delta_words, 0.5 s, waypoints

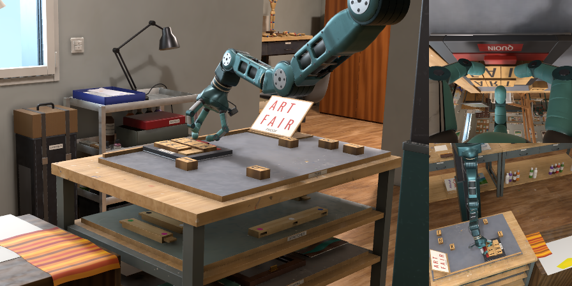R -37 426 2012, -37 87 -33, 26 -25 -93, 40, tips 0 -36 143, 28 16 139, -15 9 133. Base. Camera 1347, 1 22 98, 100 -3 0

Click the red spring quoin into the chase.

R right 6 up 30 near 5 tipaway 0 open 26t500494507i508505510m479512516 B500500500
